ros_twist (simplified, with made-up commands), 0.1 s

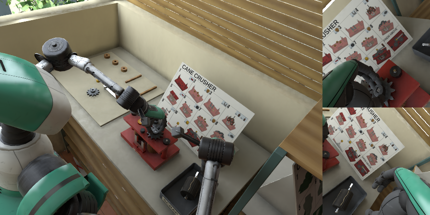R 430 -376 259, -1 0 -100, 98 18 -1, 44, tips 15 17 124, 23 76 126, 6 77 126, -10 40 66, -21 39 59. L 486 -117 150, 0 -2 -100, -93 36 -1, 18, tips 16 -31 124, 23 -64 125, 6 -64 124, -10 -43 56, -21 -42 51. Base. Camera 9 -489 846, 59 44 -68, 66 -74 9

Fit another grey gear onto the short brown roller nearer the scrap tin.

right_twist: {linear: {x: 0.000, y: 0.000, z: 0.000}, angular: {x: 0.00, y: 0.00, z: 0.00}}
right_gripper: {position: 0.045}
right_thumb: {thumb_x: 0.000, thumb_y: 0.000, thumb_z: 0.000}
right_index: {index_x: 0.000, index_y: 0.000, index_z: 0.000}
right_middle: {middle_x: 0.000, middle_y: 0.000, middle_z: 0.000}
right_ring: {ring_x: 0.000, ring_y: 0.000, ring_z: 0.000}
right_little: {little_x: 0.000, little_y: 0.000, little_z: 0.000}
left_twist: {linear: {x: 0.008, y: 0.001, z: -0.002}, angular: {x: 0.00, y: 0.00, z: 0.00}}
left_gripper: {position: 0.023}
left_thumb: {thumb_x: -0.005, thumb_y: 0.025, thumb_z: 0.001}
left_index: {index_x: 0.002, index_y: -0.029, index_z: 0.002}
left_middle: {middle_x: -0.001, middle_y: -0.025, middle_z: 0.002}
left_ring: {ring_x: 0.000, ring_y: 0.000, ring_z: 0.000}
left_little: {little_x: 0.000, little_y: 0.000, little_z: 0.000}
cmd_vel: {linear: {x: 0.000, y: 0.000}, angular: {z: 0.00}}
